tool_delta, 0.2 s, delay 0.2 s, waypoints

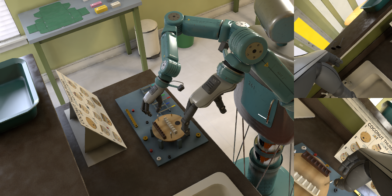R -98 1002 973, -3 100 -1, -90 -4 -43, 23, tips 15 28 124, 21 66 125, 4 66 125. L 74 612 552, 0 100 0, 89 0 45, 96, tips 15 12 123, 21 -106 124, 4 -106 125. Base. Camera 1137, -9 68 73, 99 13 0

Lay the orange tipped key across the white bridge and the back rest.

R482496510500500501499t500500499i500500500m500499500 L500500500500500500500 B500500500
